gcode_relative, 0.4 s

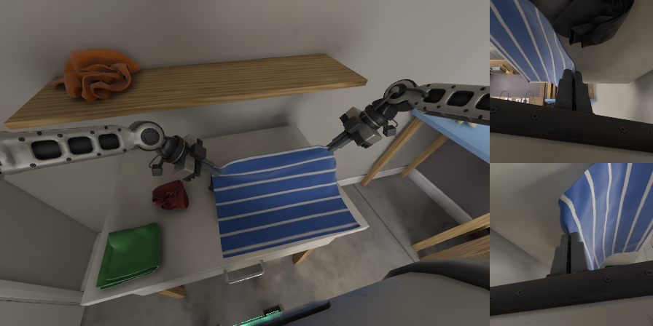R 445 -392 955, 17 46 -87, -99 8 -15, 2. L 452 -15 942, 0 -63 -78, 98 -17 14, 2. Base. Head -14 49. Camera 116 -19 1347, 64 -16 -75, -25 -97 0

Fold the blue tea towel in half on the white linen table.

T1 G91 G1 X9.4 Y-0.5 Z0.9 A0.2 B-1.6 C-1.1 S0.1
T2 G91 G1 X9.9 Y0.0 Z0.7 A-0.7 B-1.2 C1.2 S0.3
